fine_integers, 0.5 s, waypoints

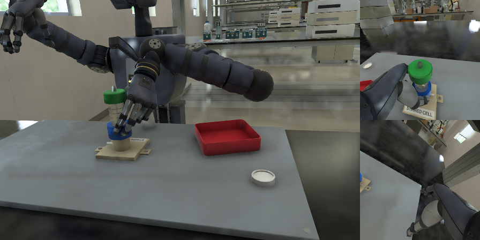R 519 -72 260, 0 0 -100, 100 0 0, 96, tips 15 -12 123, 21 106 124, 4 106 125, -13 107 122, -28 104 102. L 558 204 71, 34 -41 -84, -77 -63 -1, 48, tips 16 -15 124, 24 -79 125, 6 -79 125, -10 -43 56, -22 -42 51. Camera 1058 588 301, -86 -38 -35, -39 92 -6
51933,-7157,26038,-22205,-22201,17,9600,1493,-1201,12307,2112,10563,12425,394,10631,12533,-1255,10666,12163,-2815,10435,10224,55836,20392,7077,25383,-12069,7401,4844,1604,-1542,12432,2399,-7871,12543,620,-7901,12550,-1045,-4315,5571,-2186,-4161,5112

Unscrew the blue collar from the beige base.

51824,-7116,26094,-22206,-22207,0,9600,1492,-1201,12307,2112,10562,12425,393,10631,12533,-1256,10666,12164,-2816,10434,10224,55651,20480,7159,26188,-10856,7509,6098,1604,-760,12440,2426,-8582,12543,626,-8593,12563,-1056,-4233,5755,-2139,-4150,5146
